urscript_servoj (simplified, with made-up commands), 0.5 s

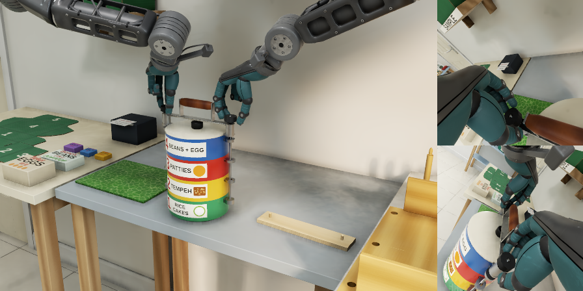R joints -1 62 -87 127 -18 -21 25, 66 -91 1011, 3 13 -99, 20 97 13, 31, tips 14 24 124, 24 70 125, 6 70 125, -10 40 66. L joints -39 17 -63 109 -67 -100 119, 60 87 1011, 8 10 -99, -64 -76 -13, 31, tips 15 -24 124, 24 -70 126, 6 -70 125, -10 -40 66. Torso joints 675. Base. Camera -814 -603 1294, 80 50 -33, 53 -85 0
right: servoj([-0.0166, 1.0907, -1.5161, 2.2112, -0.3081, -0.3707, 0.4366])
right: rq_move(172)
right: set_thumb([0.014, 0.024, 0.124])
right: set_index([0.024, 0.070, 0.125])
right: set_middle([0.006, 0.070, 0.125])
right: set_ring([-0.010, 0.040, 0.066])
left: servoj([-0.6806, 0.2944, -1.1072, 1.9039, -1.1739, -1.7405, 2.0720])
left: rq_move(172)
left: set_thumb([0.015, -0.024, 0.124])
left: set_index([0.024, -0.070, 0.126])
left: set_middle([0.006, -0.070, 0.125])
left: set_ring([-0.010, -0.040, 0.066])
set_torso([0.675])
set_base([0.000, 0.000, 0.0000])

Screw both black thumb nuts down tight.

right: servoj([-0.0135, 1.0897, -1.5160, 2.2114, -0.2912, -0.3707, 0.4278])
right: rq_move(196)
right: set_thumb([0.015, 0.029, 0.124])
right: set_index([0.024, 0.066, 0.125])
right: set_middle([0.006, 0.065, 0.125])
right: set_ring([-0.010, 0.041, 0.065])
left: rq_move(196)
left: set_thumb([0.015, -0.029, 0.124])
left: set_index([0.023, -0.064, 0.126])
left: set_middle([0.006, -0.066, 0.126])
